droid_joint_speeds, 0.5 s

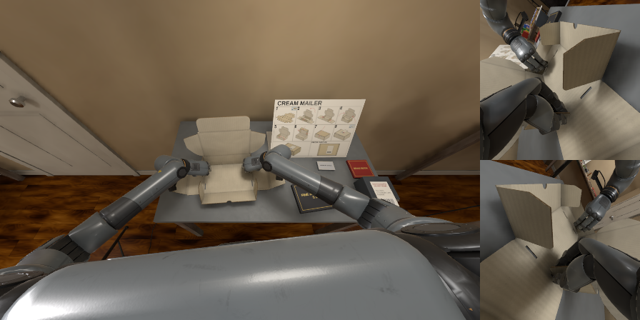R joints 15 38 -47 97 55 -43 -60, 503 -103 807, 34 -3 -94, 1 100 -3, 0, tips 17 38 123, 24 56 125, 6 54 124, -13 52 120. L joints 13 42 -43 98 59 -42 -66, 504 137 810, 36 3 -93, -1 100 3, 0, tips 15 -36 123, 24 -48 124, 6 -52 124, -13 -54 121. Torso joints 783. Base. Head -6 58. Camera 116 -9 1524, 53 -5 -85, -10 -99 0

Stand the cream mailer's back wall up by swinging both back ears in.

[-0.10, 0.13, 0.06, 0.25, 0.05, -0.13, 0.15, 0.86, 0.001, -0.020, 0.001, 0.001, 0.010, 0.000, 0.000, 0.017, 0.002, -0.003, 0.023, 0.001, 0.03, -0.02, -0.03, -0.04, 0.04, -0.01, -0.06, 1.00, 0.002, -0.001, -0.002, 0.000, 0.000, 0.000, 0.000, 0.000, 0.000, -0.001, -0.002, -0.001, 0.000, 0.000, 0.000, 0.002, 0.00, 0.00]
